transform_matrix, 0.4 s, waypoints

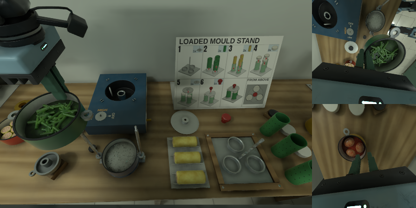R 519 -660 925, -1 -1 -100, 93 36 -1, 22. L 406 209 1096, 0 2 -100, -100 -2 0, 4. Base. Head 0 50. Camera 186 0 1320, 64 0 -77, 0 -100 0
right matrix: -0.365 0.931 -0.008 0.519 0.931 0.365 -0.006 -0.660 -0.003 -0.009 -1.000 0.925; gripper: 0.022
left matrix: 0.025 -1.000 0.004 0.406 -0.999 -0.025 0.024 0.209 -0.024 -0.005 -1.000 1.096; gripper: 0.004
base: 0.000 0.000 0.000
head: 0.001 0.874

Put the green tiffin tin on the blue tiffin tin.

right matrix: -0.368 0.930 -0.004 0.519 0.930 0.368 -0.009 -0.659 -0.007 -0.007 -1.000 0.902
left matrix: 0.025 -1.000 0.004 0.414 -1.000 -0.025 0.015 0.124 -0.015 -0.005 -1.000 1.099; gripper: 0.000
head: 0.002 0.874
